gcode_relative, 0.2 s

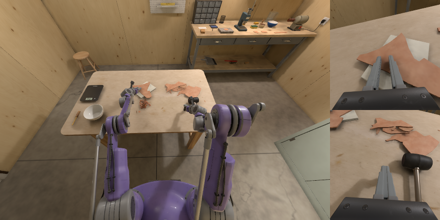R 613 -193 62, 73 19 -66, 26 -97 0, 0. L 875 237 31, 83 -25 -51, -29 -96 0, 20. Camera 28 -2 813, 59 -2 -81, -3 -100 0

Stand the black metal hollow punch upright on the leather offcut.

T1 G91 G1 X-1.0 Y-0.5 Z1.0
